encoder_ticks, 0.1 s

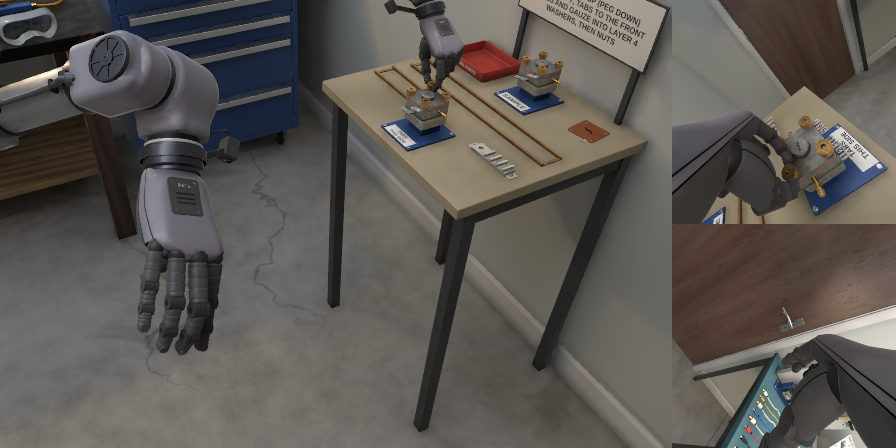R joints -17 26 135 159 94 -157, 338 -368 291, -13 -48 -87, 90 -42 10, 96, tips 15 -12 123, 26 105 124, 5 106 125, -16 106 122, -40 102 103. L joints -32 56 82 107 -32 -74, 246 543 102, 0 0 -100, -86 51 0, 9, tips 17 -32 123, 22 -66 125, 5 -45 63, -12 -43 56, -28 -40 51. Torso joints 734. Base. Camera 701 -661 797, -37 65 -66, 86 52 3
1855,2346,3584,3857,3119,266,96,15,-12,123,26,105,124,5,106,125,-16,106,122,-40,102,103,1680,2689,2982,3265,1687,1202,9,17,-32,123,22,-66,125,5,-45,63,-12,-43,56,-28,-40,51,734,0,0,2048

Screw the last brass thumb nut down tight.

1855,2347,3584,3858,3119,266,96,15,-12,123,26,105,124,5,106,125,-16,106,122,-40,102,103,1681,2689,2983,3264,1686,1203,8,19,-32,122,22,-66,125,5,-45,63,-12,-43,56,-28,-40,51,734,0,0,2048
